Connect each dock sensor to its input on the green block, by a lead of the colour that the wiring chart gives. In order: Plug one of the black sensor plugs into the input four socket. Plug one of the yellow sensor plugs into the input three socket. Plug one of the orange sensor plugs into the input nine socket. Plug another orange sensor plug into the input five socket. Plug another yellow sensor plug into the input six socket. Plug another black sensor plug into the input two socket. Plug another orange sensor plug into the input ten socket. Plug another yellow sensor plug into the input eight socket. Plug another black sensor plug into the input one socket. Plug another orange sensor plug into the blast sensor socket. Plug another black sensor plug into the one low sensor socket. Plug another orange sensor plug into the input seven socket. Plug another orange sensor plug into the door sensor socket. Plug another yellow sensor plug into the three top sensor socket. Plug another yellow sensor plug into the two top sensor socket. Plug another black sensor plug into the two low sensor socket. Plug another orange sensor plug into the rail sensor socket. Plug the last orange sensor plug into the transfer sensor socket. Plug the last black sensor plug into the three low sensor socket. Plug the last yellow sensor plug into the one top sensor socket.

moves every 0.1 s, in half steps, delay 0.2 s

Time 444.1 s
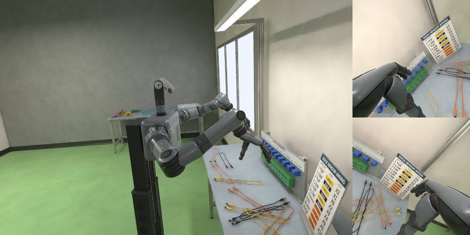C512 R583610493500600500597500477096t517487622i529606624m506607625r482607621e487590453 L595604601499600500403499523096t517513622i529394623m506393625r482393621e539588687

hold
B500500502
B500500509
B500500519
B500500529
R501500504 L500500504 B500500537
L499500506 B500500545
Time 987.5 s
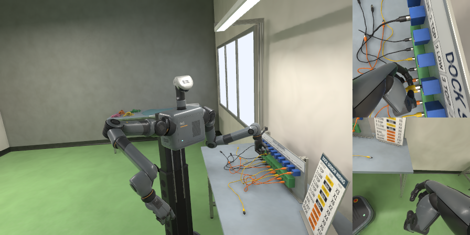C512 R470664471489591541581532450012t518526607i526566609m506544575r487540567e411569526 L656671635543564436522424439000t517466607i525443608m506455563r487458557e560650677

L511490496501500496500t504480489i498520487
L513486492
L517484491499502494500m500500499
L520486490498502493500t505481489
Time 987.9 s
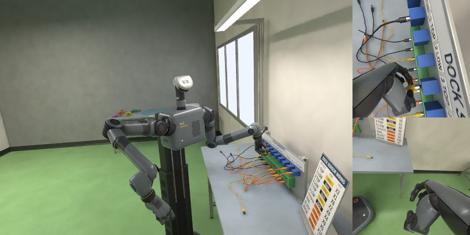C512 R469664472490591541581532450012t518526607i526566609m506544575r487540567e411569526 L656671635544563436521424439000t516464606i525442608m506455564r486457557e561650677

L520488490
R501502498 L520488490i498523485
L520490490
hold
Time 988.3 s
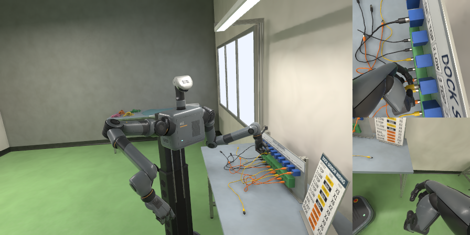C512 R469664472490591541581532450012t518526607i526566609m506544575r487540567e411569526 L657670635545562436521423439000t515462606i525440610m506455563r486457557e561650677

L516490489
hold
R502502497 L513488493
hold
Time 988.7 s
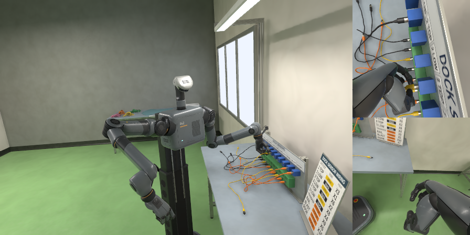C512 R469664472490591541581532450012t518526607i526566609m506544575r487540567e411569526 L658670635545562436521423440000t515462605i525440610m506455563r486457557e562650676

L512490491t505483490
L506494495t504489494i499517489m500500503r500501502
L502496497t503502500i500505496m500500506r500501505
L501498496502502497500t502510503i501495499m500501510r500503507
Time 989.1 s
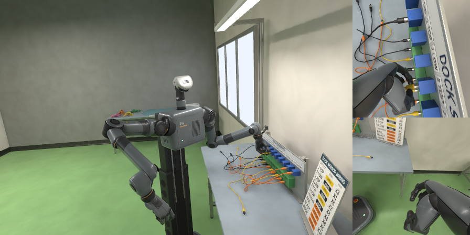C512 R469664472490591541581532450012t518526607i526566609m506544575r487540567e411569526 L658670635545562436520423440000t515462606i525440610m506455563r486457557e562650676

L500496497t501512503i500494499r500502508
L489492504t500510502i500494500m500500505r500501507
R501500498 L475486513t500504500r500500505e480494517
R502498501 L460474513500502500500t500500499i500499500r500500501
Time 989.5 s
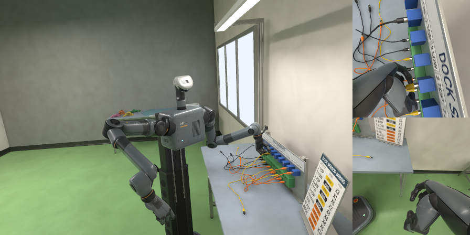C512 R469664471490591541581532450012t518526607i526566609m506544575r487540567e411569527 L658669635546562436519423439011t517472608i526434609m506456573r487460566e561650677

L450462507503506500500i500501500m500500501r500500499
L434470500507520500500
L424484495512532501500
L433496479513532500500
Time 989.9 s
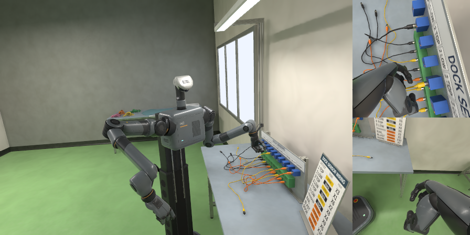C512 R470664472490591541581532450012t518526607i526566609m506544575r487540567e411569526 L648663637544563435516424437013t517474608i526433609m506456575r487460568e555649680

L448506466511528498500e481486521
R498500499 L459510459510526500500e478522463
L457516445511530498500e460558384
L450520424512536497500e454552372
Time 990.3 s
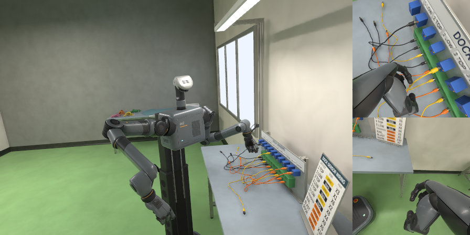C512 R470664472490591541581532450012t518526607i526566609m506544575r487540567e411569526 L634663632529569433500430428012t517474608i526434609m506456575r487460567e548646685

L447522412514540495500e468522433
L449522411515542494500e500496510
L453524416514542491500e530484553
L456528419512542491500e539488542
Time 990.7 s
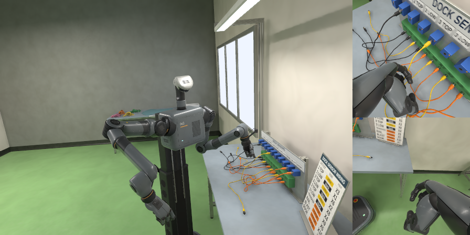C512 R469665471489591541581532450012t518526607i526566609m506544575r487540567e411569526 L623667615513574434478438425012t517474608i526434609m506456575r487460567e540655666

L456530416512542491500e530498510
L456526409510540490500e527506488
L456524406510540487500
R498502499 L456526409508542486500
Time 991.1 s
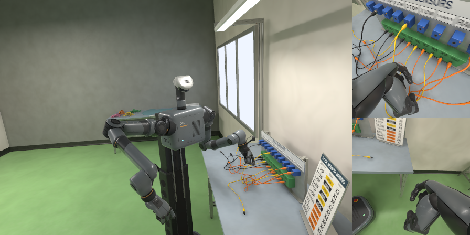C512 R470664472489591541581532450012t518526607i526566609m506544575r487540567e411569526 L613674597498580441451448431012t517474608i526434609m506456575r487460567e546653673

L457528412507542488500
L458528413505542486500
L458530413504542485500e541506473
L458530413502540484500e540504470
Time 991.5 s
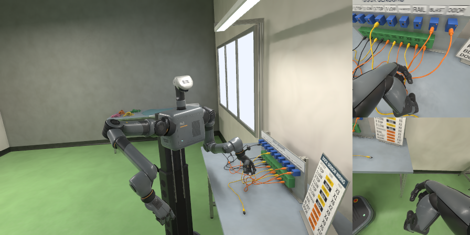C512 R469664471490591541581532450012t518526607i526566609m506544575r487540567e411569526 L602680577489585448426458447012t517474608i526434609m506456575r487460567e554655668

L457532412501540486500e537504465
L457536415501540486500e533502463
L459544419499542484500e531502466
L464550425496540485500e529500469
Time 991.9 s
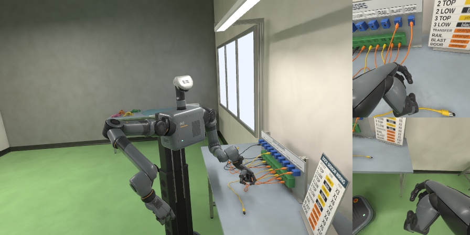C512 R469664471489591541581532450012t518526607i526566609m506544575r487540567e411569526 L593687558484588455409469472012t517474608i526434609m506456575r487460567e563656661

L472556441496534489500
L482560461496526492500
L490544480496514495500
L498518493
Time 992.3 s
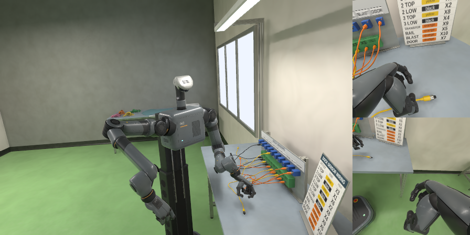C512 R469664471489591541581532450012t518526607i526566609m506544575r487540567e411569526 L585698544481589459402479499012t517474608i526434609m506456575r487460567e569656653

hold
L502500501499500502500
hold
hold
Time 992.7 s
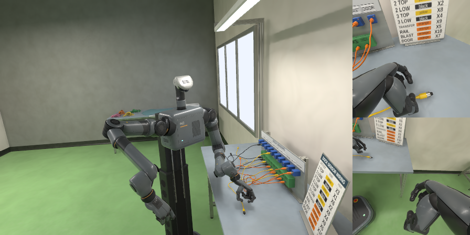C512 R469664471490591541581532450012t518526607i526566609m506544575r487540567e411569526 L585702542481589459402480503012t517474608i526434609m506456575r487460567e569656652

L493512492500502500500
L483526479
L479534474500504500500
L484538478
